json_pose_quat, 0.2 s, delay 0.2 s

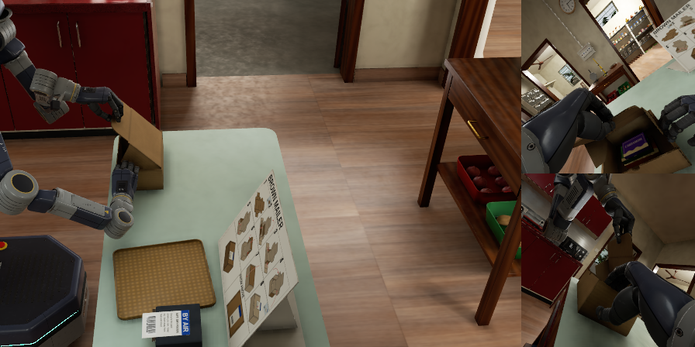R 470 -135 804, 5 83 -56, 3 56 83, 46, tips 15 16 124, 21 77 125, 4 77 125, -13 78 122, -28 80 109. L 456 -37 967, 48 0 -88, -88 0 -48, 0, tips 15 -40 124, 18 -53 125, 4 -54 124, -13 -53 122, -28 -51 109. Base. Camera 670 -1763 2054, 11 79 -60, 99 -12 4
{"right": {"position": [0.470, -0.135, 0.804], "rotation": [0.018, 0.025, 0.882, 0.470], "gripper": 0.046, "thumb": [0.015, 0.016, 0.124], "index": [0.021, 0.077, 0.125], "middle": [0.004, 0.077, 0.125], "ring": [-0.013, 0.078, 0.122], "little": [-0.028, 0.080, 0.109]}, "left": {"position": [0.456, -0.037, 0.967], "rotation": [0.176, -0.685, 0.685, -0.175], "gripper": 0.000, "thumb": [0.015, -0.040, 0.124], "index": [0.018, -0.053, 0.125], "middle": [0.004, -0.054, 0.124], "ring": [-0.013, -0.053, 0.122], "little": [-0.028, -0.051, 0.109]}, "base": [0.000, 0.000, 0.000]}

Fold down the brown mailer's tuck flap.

{"right": {"position": [0.470, -0.136, 0.793], "rotation": [0.015, 0.028, 0.890, 0.456], "gripper": 0.031, "index": [0.021, 0.062, 0.123], "middle": [0.005, 0.063, 0.122], "ring": [-0.013, 0.079, 0.122]}, "left": {"position": [0.448, -0.035, 0.953], "rotation": [0.261, -0.662, 0.653, -0.260], "thumb": [0.018, -0.066, 0.112], "index": [0.019, -0.038, 0.119], "middle": [0.005, -0.048, 0.122], "ring": [-0.012, -0.049, 0.120]}}
